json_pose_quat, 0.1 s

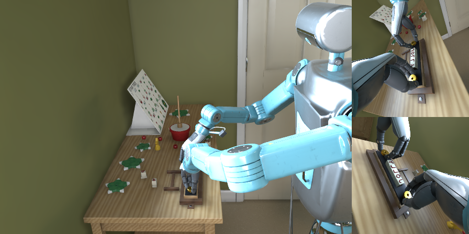R 509 -192 50, 0 0 -100, 88 47 0, 18, tips 15 30 124, 24 64 125, 7 63 125. L 507 -30 51, -1 1 -100, -46 89 1, 18, tips 16 -31 124, 24 -63 125, 7 -64 125. Base. Camera 434 915 729, 11 -92 -38, -99 -9 -7
{"right": {"position": [0.509, -0.192, 0.050], "rotation": [0.000, -0.514, -0.858, -0.002], "gripper": 0.018, "thumb": [0.015, 0.030, 0.124], "index": [0.024, 0.064, 0.125], "middle": [0.007, 0.063, 0.125]}, "left": {"position": [0.507, -0.030, 0.051], "rotation": [0.002, 0.238, -0.971, -0.004], "gripper": 0.018, "thumb": [0.016, -0.031, 0.124], "index": [0.024, -0.063, 0.125], "middle": [0.007, -0.064, 0.125]}, "base": [0.000, 0.000, 0.000]}

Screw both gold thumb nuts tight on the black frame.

{"right": {"position": [0.510, -0.192, 0.050], "rotation": [0.000, -0.625, -0.780, -0.002], "gripper": 0.003, "thumb": [0.017, 0.043, 0.121], "index": [0.023, 0.057, 0.123], "middle": [0.006, 0.058, 0.123]}, "left": {"position": [0.510, -0.030, 0.051], "rotation": [0.001, 0.109, -0.994, -0.004], "gripper": 0.003, "thumb": [0.016, -0.044, 0.120], "index": [0.023, -0.057, 0.123], "middle": [0.006, -0.057, 0.122]}}
